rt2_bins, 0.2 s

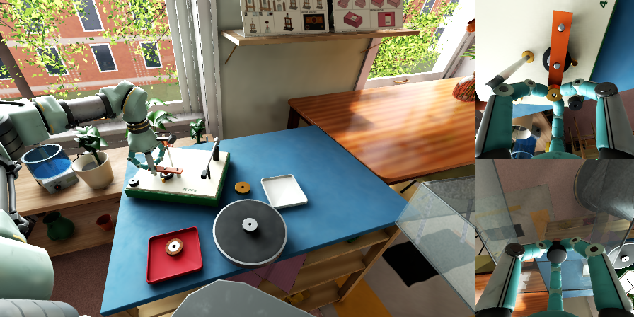R 398 -332 302, 0 0 -100, 0 100 0, 15, tips 0 -13 144, 14 10 144, -13 10 145. L 472 510 78, 0 0 -100, -62 -78 0, 20, tips 0 17 132, 15 -11 132, -17 -3 131. Base. Head 24 38. Camera 104 35 533, 72 32 -62, 41 -91 0

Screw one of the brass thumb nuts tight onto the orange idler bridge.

0 128 128 128 128 128 128 180 128 128 128 128 128 128 128 128 128 127 128 128 128 128 171 214 128 133 130 133 122 130 121 127 130 128 128 128 128 128
